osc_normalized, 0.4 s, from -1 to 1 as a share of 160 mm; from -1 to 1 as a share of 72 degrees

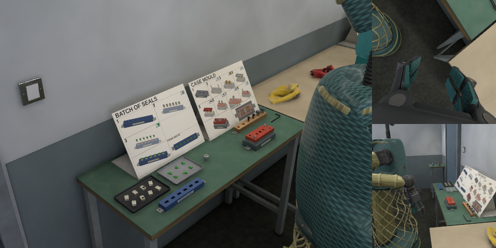R 516 -497 115, 19 15 -97, 82 -57 8, 70. Base. Camera -655 904 1058, 78 -37 -50, -43 -90 0

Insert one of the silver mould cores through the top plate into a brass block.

[0.316, 0.193, 0.003, 0.047, -0.034, -0.041, -0.10, 0.001, 0.000, 0.001]
